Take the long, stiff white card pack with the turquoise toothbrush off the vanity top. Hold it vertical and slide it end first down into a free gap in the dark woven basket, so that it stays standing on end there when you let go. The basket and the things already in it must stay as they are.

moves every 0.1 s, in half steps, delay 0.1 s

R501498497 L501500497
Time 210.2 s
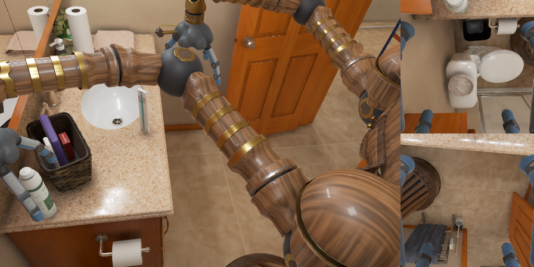C546 R504653478500600500551500586195t500390679i609500679m500609679r391500679e602603508 L406651346499600500559500581195t500610679i610500679m500390679r390500679e499596390

L513500494501500502500
L530498491
L550498490502500503500
R503498498 L568498489504500507500e545496529
R503498498 L577498495506498506500e558494533
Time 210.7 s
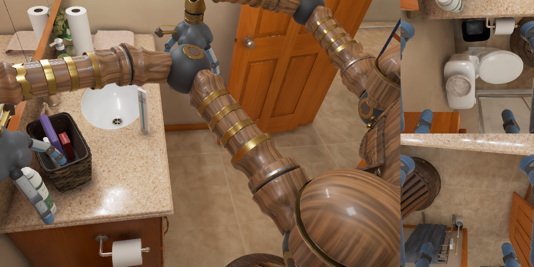C546 R504653478500600500551500586195t500390679i609500679m500609679r391500679e602603508 L416652345496600503559500581195t500610679i610500679m500390679r390500679e508595396

L581498507505498504500e563498534
L578500513503498505500e567502534
L573500516502498503500e565504530
L560498515503500501500
L546498510503500501500
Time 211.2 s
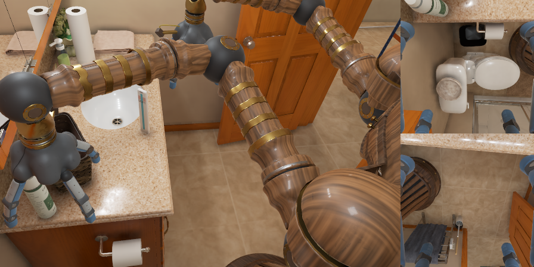C546 R504653478500600500550500586195t500390679i609500679m500609679r391500679e602603508 L436651349490599507558500581195t500610679i610500679m500390679r390500679e526594405

L525500503
L509500499
hold
hold
L501500497500500500500
